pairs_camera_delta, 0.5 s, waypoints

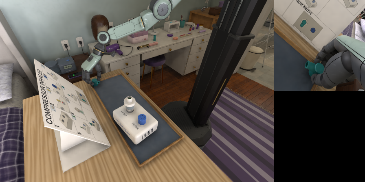R -265 -65 882, 0 75 66, -76 43 -48, 27, tips 19 33 149, 31 78 150, 8 79 150, -13 49 80. Camera 574, 0 -75 -66

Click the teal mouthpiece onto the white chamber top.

position x=+0 y=+0 z=+1 grip=-19 thumb thumb_x=+4 thumb_y=+38 thumb_z=-16 index index_x=-3 index_y=-19 index_z=-7 middle middle_x=-1 middle_y=-18 middle_z=-8 ring ring_x=+0 ring_y=+0 ring_z=-5
